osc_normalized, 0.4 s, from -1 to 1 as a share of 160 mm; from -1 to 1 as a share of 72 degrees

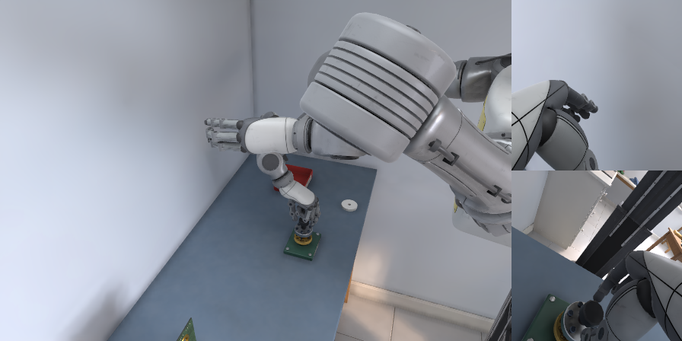R 520 -14 113, 0 -1 -100, -100 -8 0, 24, tips 14 23 134, 17 79 135, 7 48 70, -11 46 62. L 550 255 570, 85 -47 -24, -49 -87 -4, 104, tips 9 10 133, 25 -112 135, 7 -113 135, -11 -113 131. Base. Camera 118 831 936, 47 -68 -56, -84 -55 -3

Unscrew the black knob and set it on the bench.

[-0.002, -0.001, -0.001, -0.002, -0.004, -0.638, 0.53, 0.000, 0.000, 0.000, -0.006, -0.001, 0.000, 0.000, 0.001, 0.031, 0.000, -0.008, 0.036, 0.000, 0.000, 0.000, 0.000, 0.000, 0.000, -1.00, 0.000, 0.000, 0.000, 0.000, 0.000, 0.000, 0.000, 0.000, 0.000, 0.000, 0.000, 0.000, 0.000, 0.000, 0.000]
